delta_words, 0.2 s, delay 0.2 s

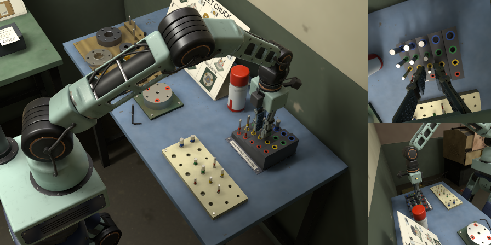R 230 1006 902, 0 100 1, 52 1 -85, 22. Base. Camera 1080, 0 74 68, 100 1 0

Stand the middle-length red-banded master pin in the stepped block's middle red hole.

R left 3 up 31 near 2 tipaway 0 B500500500
